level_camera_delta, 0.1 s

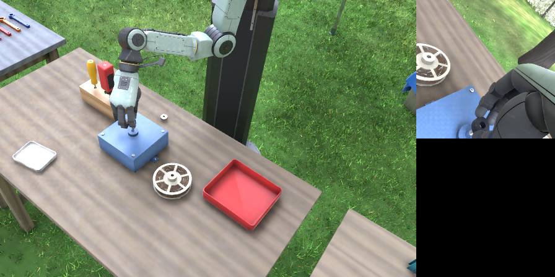R -191 882 873, 0 100 0, -18 0 -98, 19, tips 19 37 149, 31 75 150, 8 75 149, -14 51 67. Camera 1021, 6 74 67, 100 -7 0

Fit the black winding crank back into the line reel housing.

R499505501497500503485t501510497i499493498m500496498r500500500
